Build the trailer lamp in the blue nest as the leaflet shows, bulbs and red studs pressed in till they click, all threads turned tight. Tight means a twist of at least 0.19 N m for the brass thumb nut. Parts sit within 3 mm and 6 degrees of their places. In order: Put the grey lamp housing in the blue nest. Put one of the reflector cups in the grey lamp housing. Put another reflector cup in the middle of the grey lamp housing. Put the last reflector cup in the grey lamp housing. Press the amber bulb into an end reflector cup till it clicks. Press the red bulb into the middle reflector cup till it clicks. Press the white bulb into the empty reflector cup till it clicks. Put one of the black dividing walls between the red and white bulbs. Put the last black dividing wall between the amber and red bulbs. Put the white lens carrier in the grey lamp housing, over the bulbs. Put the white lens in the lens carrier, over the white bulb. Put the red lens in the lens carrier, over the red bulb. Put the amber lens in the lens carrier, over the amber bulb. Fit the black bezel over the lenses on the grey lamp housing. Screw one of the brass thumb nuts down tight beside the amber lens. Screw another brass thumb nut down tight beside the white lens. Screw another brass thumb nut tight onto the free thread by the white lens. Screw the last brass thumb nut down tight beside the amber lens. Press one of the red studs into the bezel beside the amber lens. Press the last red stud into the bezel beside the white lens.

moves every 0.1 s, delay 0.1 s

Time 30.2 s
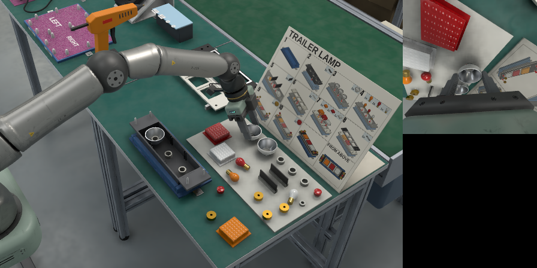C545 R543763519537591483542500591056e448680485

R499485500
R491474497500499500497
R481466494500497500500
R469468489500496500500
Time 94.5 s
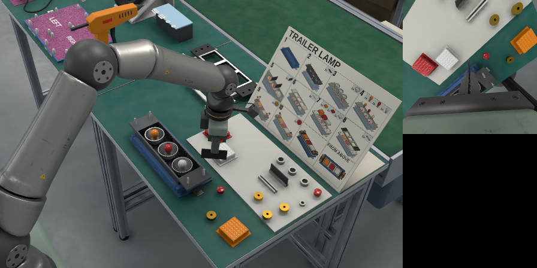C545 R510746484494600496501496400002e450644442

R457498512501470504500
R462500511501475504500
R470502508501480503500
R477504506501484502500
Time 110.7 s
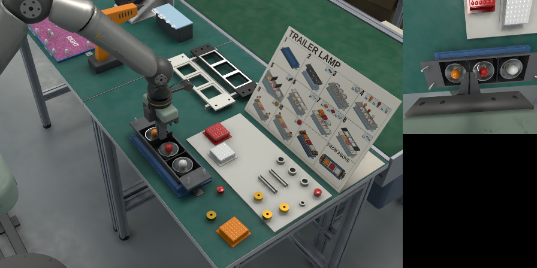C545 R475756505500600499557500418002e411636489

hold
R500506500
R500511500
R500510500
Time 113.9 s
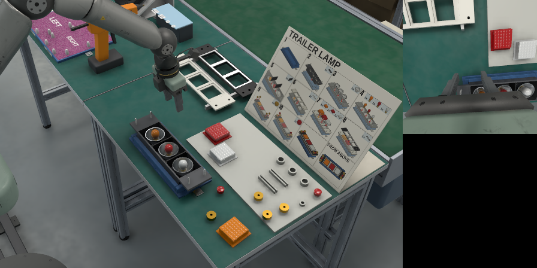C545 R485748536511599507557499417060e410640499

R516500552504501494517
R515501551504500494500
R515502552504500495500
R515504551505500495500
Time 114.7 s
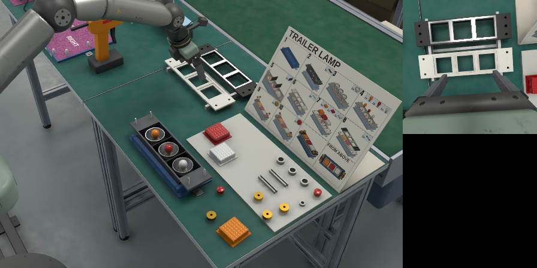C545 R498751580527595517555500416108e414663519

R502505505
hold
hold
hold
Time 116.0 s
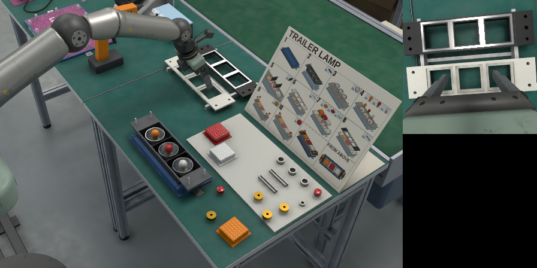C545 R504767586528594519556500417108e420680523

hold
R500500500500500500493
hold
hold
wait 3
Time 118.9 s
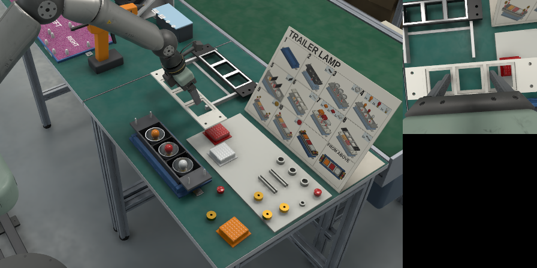C545 R494751543529594520556500417093e412640496

R488495450
R489496450
R489497450
R489498450
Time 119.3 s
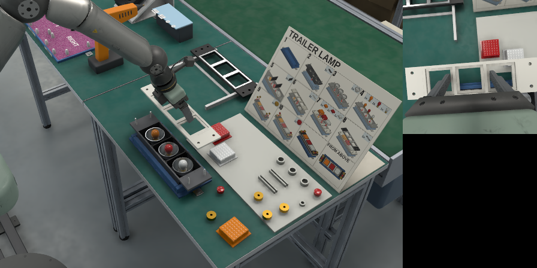C545 R488749521529594520557500418093e409632481

R489501454
R490503460
R493506472
R496506485
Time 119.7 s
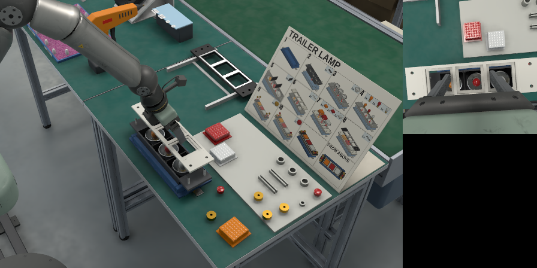C545 R483749501529594520557500418093e408628470

R499505494
R500501498
hold
hold
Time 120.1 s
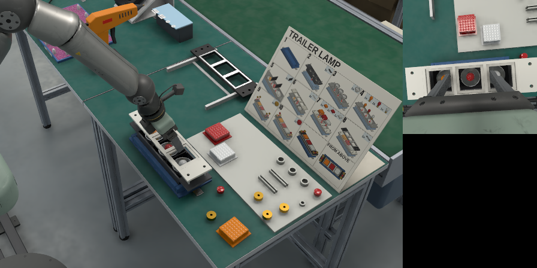C545 R482751499529594520557500418093e408628469

hold
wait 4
R500504500500499500500
R500508501
R500508500
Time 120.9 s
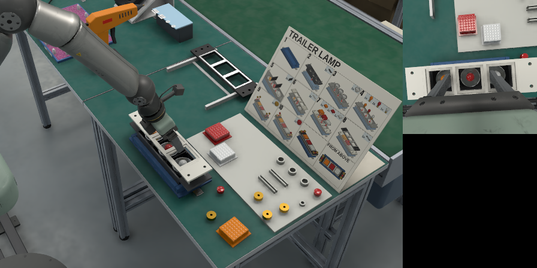C545 R482752499529594520557500418093e409629469

R499506500
R499504501500499501500
hold
hold
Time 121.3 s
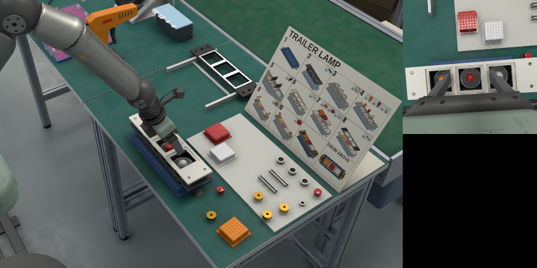C545 R482755499528594520558500418093e410630469

hold
R500505500
R500511500
R500512500
R500508500
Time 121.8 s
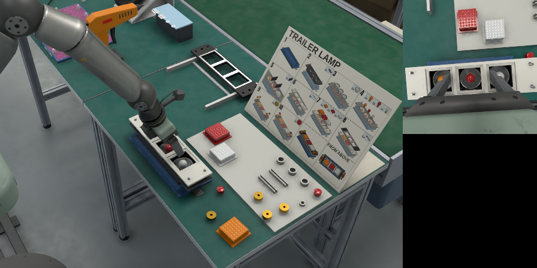C545 R482757499528594520558500418093e412631469

R500504500
hold
hold
R500501500500500500510
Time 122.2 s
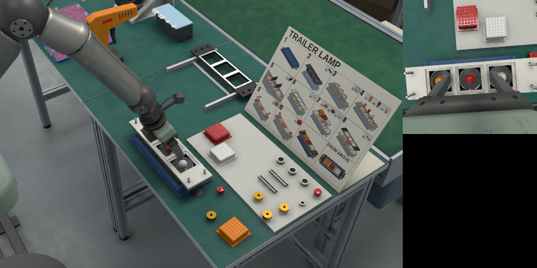C545 R482759499528594520558500418093e413632469

R500501500500500500505
hold
hold
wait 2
R500493500
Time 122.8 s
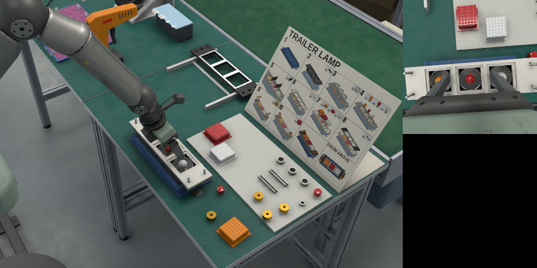C545 R482759499528594520558500418098e413633469

R503486500
R515482501497500503500e496499514
R530483502495500507500e506508522
R540489503494500509500
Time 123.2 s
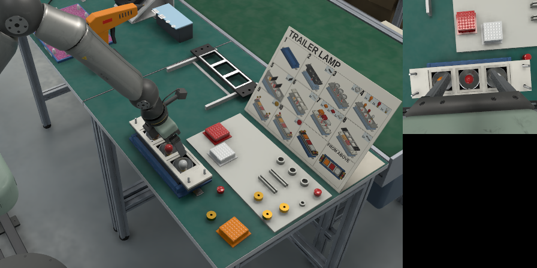C545 R487753499525595517558500418098e413633474

R545496501493501510469
R547502503492501510500
R546505503492500510500
R540508502493500508500
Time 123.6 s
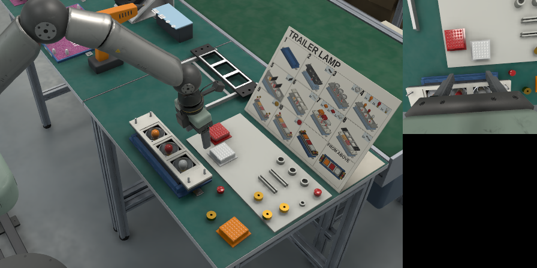C545 R504751500511599508557500418067e423644480

R532510501495501506500
R520510501497500503500
R511510500499500501500
hold
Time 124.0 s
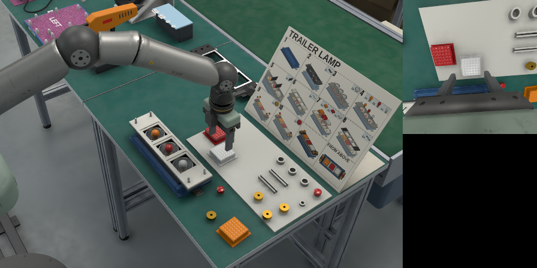C545 R518756500500600500557500418067e435664484

R501501500500500500500
hold
hold
hold
hold
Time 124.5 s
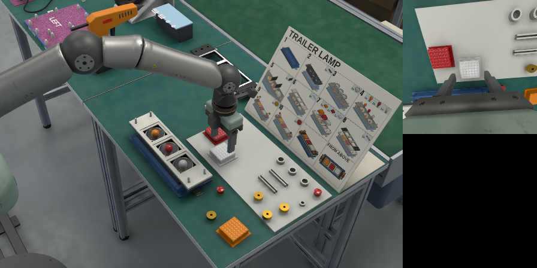C545 R519757500500600500557500418067e436666484

R501510500
R501519500
R501521500
R501517500
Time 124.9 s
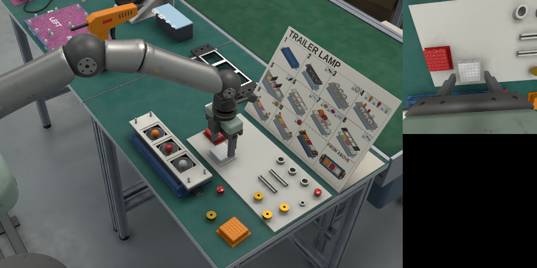C545 R519763500500600500557500418067e437669484

R500514500
R500511500
R500506500
hold
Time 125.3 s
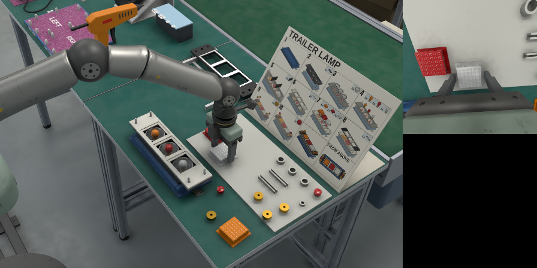C545 R520768500500600500557500418067e439672484

hold
R499500500500500500497
hold
R500500501500500500497
hold
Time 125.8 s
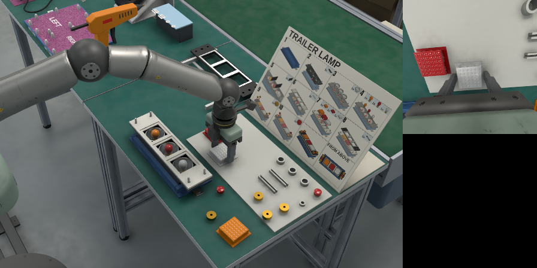C545 R519768500500600500557500418061e439672484

R500500500500500500497
hold
R500500500500500500497
R500500500
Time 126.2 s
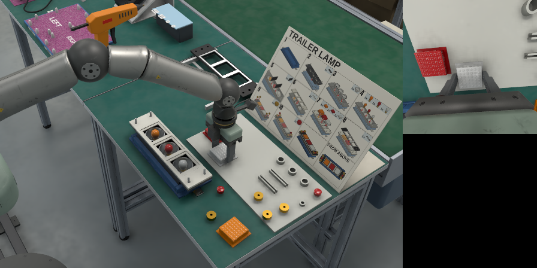C545 R520768500500600500557500418058e439672484

R500500500500500500497
hold
R500500500500500500497
hold
hold
R500500500500500500497
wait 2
R500493500
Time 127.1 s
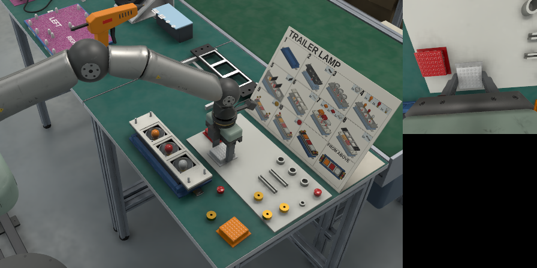C545 R520768500500600500557500418054e439672484

R499485499
R491476494500500501500
R482471488
R473472483500500502500
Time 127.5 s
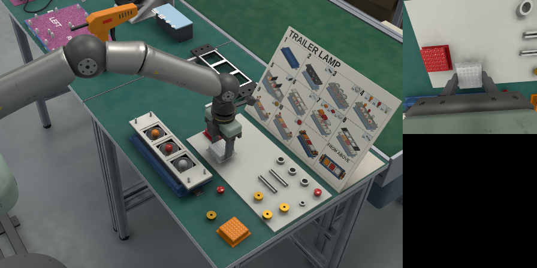C545 R517761499499600500557500418054e435663483

R467477479501500503500
R463483477501500504500
R463488477500500504500
R467494479500500504500
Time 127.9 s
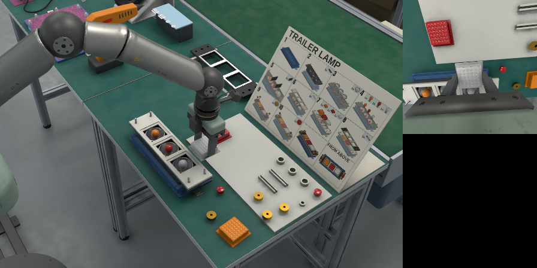C545 R504752491496600501557503418054e428650478

R472500482
R482505489500500502500
R492507495
R498505498
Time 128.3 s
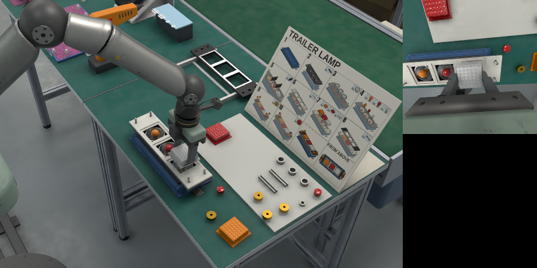C545 R492751483492600501557505418054e422642474

hold
R500500500
hold
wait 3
R500504501
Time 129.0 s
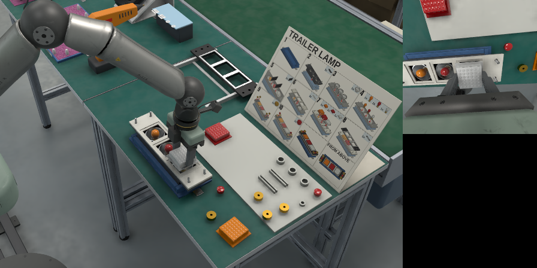C545 R491753483492600501557506418054e422642474

R500508501
R500508500500500501500
R501506500
R502504500
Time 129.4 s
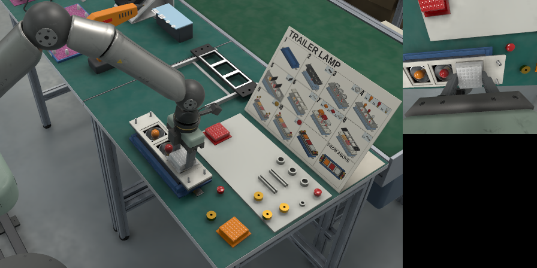C545 R491755483491600501557506418054e423643475

R503502500500500499500
R502502499499500495500
R500503500499500492500
R499502501499500494500
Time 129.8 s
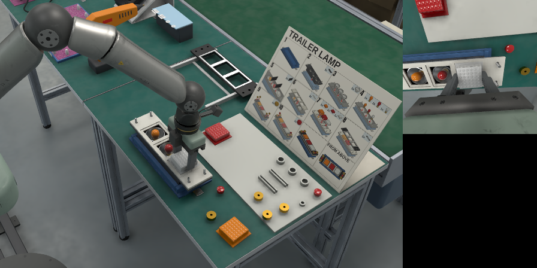C545 R492757483496600500557503418054e422642475

R499501500
R499502500
hold
R500502500500500500500
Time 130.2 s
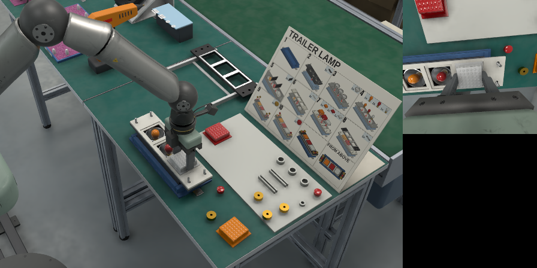C545 R491757483500600500557500418054e422641476

hold
hold
R500502500500500500509
hold
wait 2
